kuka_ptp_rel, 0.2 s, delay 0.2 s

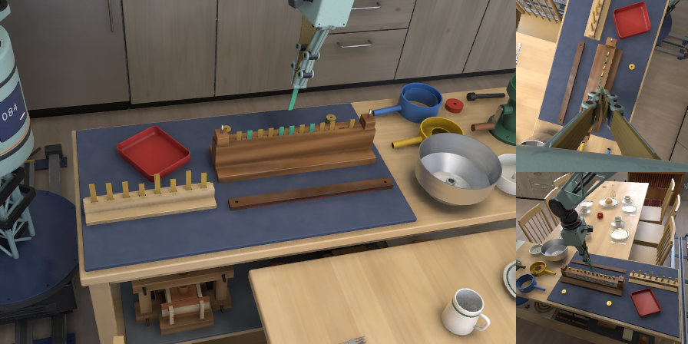R joints -12 43 85 -6 60 -23, 853 138 251, -10 -12 -99, -62 78 -3, 1. Torso joints 166. Base. Camera 1019 -1042 1081, -14 70 -69, 96 27 8

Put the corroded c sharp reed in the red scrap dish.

PTP_REL {A1 -0.55, A2 -1.90, A3 5.46, A4 -2.92, A5 -0.42, A6 -0.81}
GRIP(0.2)
